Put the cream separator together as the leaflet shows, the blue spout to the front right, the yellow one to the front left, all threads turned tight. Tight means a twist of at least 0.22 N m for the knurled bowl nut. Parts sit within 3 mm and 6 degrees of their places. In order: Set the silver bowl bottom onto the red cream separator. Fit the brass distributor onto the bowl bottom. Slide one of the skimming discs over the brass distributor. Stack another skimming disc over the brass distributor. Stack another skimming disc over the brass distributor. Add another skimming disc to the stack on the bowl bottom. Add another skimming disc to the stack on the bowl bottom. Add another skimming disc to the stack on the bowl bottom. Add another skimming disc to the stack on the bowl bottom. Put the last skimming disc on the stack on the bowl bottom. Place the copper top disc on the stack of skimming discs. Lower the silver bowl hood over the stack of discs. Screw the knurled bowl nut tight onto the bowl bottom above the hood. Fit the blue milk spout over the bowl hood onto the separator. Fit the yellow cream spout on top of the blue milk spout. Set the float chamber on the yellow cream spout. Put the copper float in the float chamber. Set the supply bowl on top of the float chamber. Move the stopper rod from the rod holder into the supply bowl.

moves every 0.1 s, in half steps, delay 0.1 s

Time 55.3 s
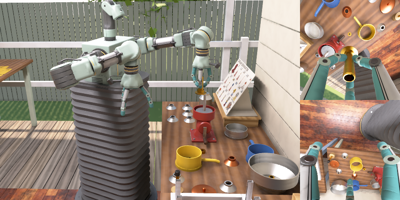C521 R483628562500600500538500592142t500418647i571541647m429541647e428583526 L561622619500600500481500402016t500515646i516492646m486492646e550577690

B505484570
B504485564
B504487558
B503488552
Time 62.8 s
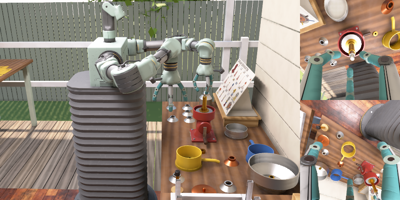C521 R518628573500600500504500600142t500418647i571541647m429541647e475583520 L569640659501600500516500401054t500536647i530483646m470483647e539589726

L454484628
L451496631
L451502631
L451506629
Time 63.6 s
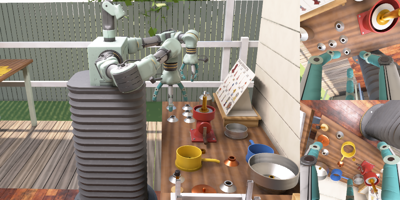C521 R518628573500600500504500600142t500418647i571541647m429541647e475582519 L554639702501600500517500401055t500536647i531482646m469482647e522590768

L452530627e412524599
L453534626e410524590
L454540624
L455548620
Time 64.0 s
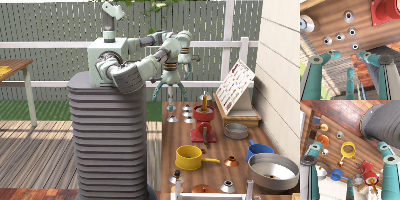C521 R518628574500600500504500600142t500418647i571541647m429541647e475583520 L546644724500600500517500401055t500536647i531482646m469482647e506595785

L457558616
L459566611
L460578603
L464588595
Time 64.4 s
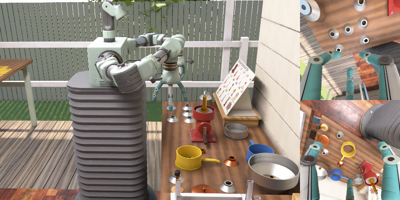C521 R518628574500600500504500600142t500418647i571541647m429541647e475583520 L539655743500600500517500401055t500536647i531482646m469482647e489599796

L468598586
L471606577
L475616563
L479622550
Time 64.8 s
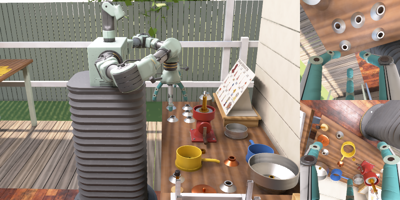C521 R518628574500600500504500600142t500418647i571541647m429541647e475583520 L534672758500600500517500401055t500536647i531482646m469482647e478603800

L485626535
L490624524
L493606512
L496582505
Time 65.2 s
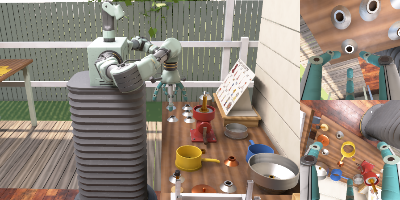C521 R518628574500600500504500600142t500418647i571541647m429541647e475583520 L532694764500600500517500401055t500536647i531482646m469482647e478609799

L497546501
L498520499
hold
hold
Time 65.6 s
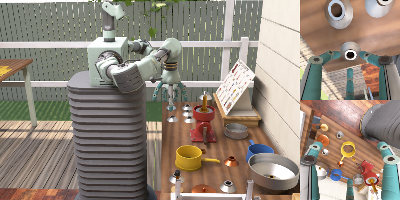C521 R518628574500600500504500600142t500418647i571541647m429541647e475583520 L532702765500600500517500401055t500536647i531482646m469482647e479611798

hold
hold
hold
L501496498
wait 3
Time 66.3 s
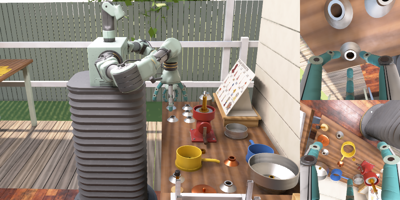C521 R518628574500600500504500600142t500418647i571541647m429541647e475583520 L532702764500600500517500401055t500536647i531482646m469482647e479611798

L499510497t500496500i497502500m504502500
L500524496t500495500
L500534496t500495500i497502500m504502500
L499534497t500495500i497502500m504502500
L498522499t500495500i497502500m504502500
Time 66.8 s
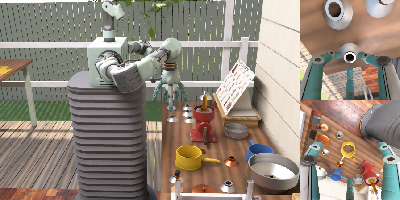C521 R518628574500600500504500600142t500418647i571541647m429541647e475583520 L532706764500600500517500401046t500531646i528484646m473484646e480614797

Lt500495500i497502500m504502500
Lt500495500i497502501m504502500
Lt500495500i497502501m504503500
Lt500495500i496502500m504503500
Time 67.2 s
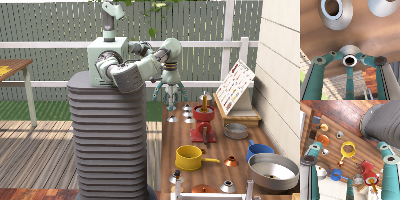C521 R518628574500600500504500600142t500418647i571541647m429541647e475583520 L532708764500600500517500401036t500524646i524486647m477487647e481615797

Lt500495500i495502500m504503500
L498498499t500501500i495502500m500500499
Lt500497499i497502499m504502499
Lt500491496i490506495m511507495
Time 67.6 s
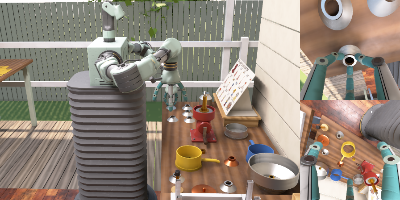C521 R518628574500600500504500600142t500418647i571541647m429541647e475583520 L532708764500600500517500401032t500523647i521488647m478488647e481615797

Lt500487495i487508493m515509493
Lm515509493
Lt500488495i487507494m516509493
L498488499t500489495i488507494m514509493
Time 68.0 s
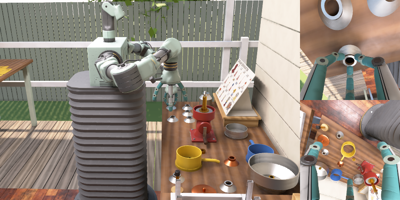C521 R518628574500600500504500600142t500418647i571541647m429541647e475583520 L532708764500600500517500401029t500521647i521488646m479488646e481615797

L498472499i487507494m515509493
L500442500i488507494m514509493
L502410496
L502384490
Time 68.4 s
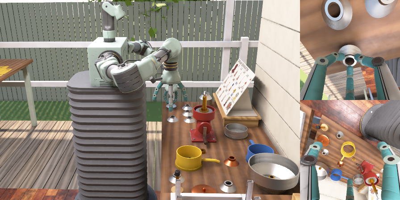C521 R518628574500600500504500600142t500418647i571541647m429541647e475583520 L533701764500600500517500401029t500521646i520488646m480488646e479611798

L504370480
L508366471i487508494m515509493
L513366460t500487495i485509493m517511492e515462500
L516372448t500486493i483510491m519512490e534466491
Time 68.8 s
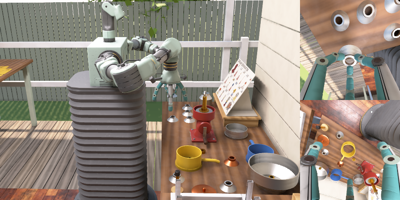C521 R518628574500600500504500600142t500418647i571541647m429541647e475583520 L534679760501600500517500401029t500521646i520488646m480488646e478604800

L520378437t500485493i482510490e548468485
L522386427
L526394418
L530402409
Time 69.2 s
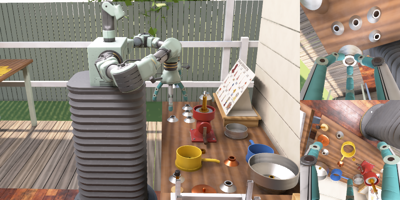C521 R518628574500600500504500600142t500418647i571541647m429541647e475583520 L538659748501600500516500401029t500520646i520488646m480488646e487599796

L534412399
L537420392
L538430386
L539438382t500490496i488507494m514509493
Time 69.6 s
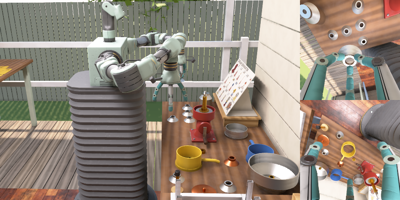C521 R518628574500600500504500600142t500418647i571541647m429541647e475583520 L544646730500600500517500401029t500520646i520488646m480488646e503594787

L540448380
L541454378
L542462377
L543466375
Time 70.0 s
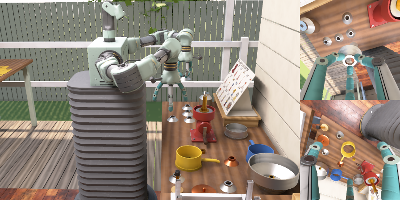C521 R518628574500600500504500600142t500418647i571541647m429541647e475583520 L552638709500600500517500401029t500521646i520488646m480488646e520590771

L543472373
L542478372
L542482372
L543486373
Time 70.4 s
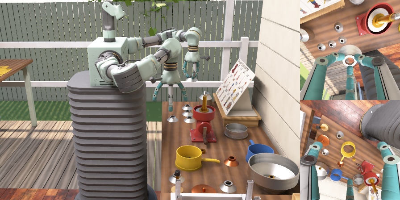C521 R518628573500600500504500600142t500418647i571541647m429541647e475583520 L559634687500600500517500401029t500521646i520488646m480488646e532586751

L543488373
L543492375e537498368
L542496377i487507494m515510493
L536506391t500487495i485508493m517511492
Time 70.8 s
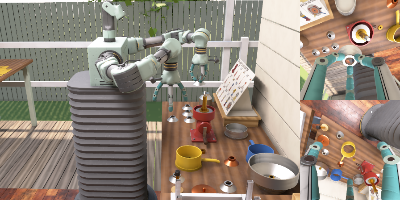C521 R518628573500600500504500600142t500418647i571541647m429541647e475582520 L567632665500600500517500401029t500521646i520488646m480488646e538585729

L527518416t500486494i483509492m518512490
L518520447t500485493i482510491m519513489
Lt500490496i488507495m514509493
hold
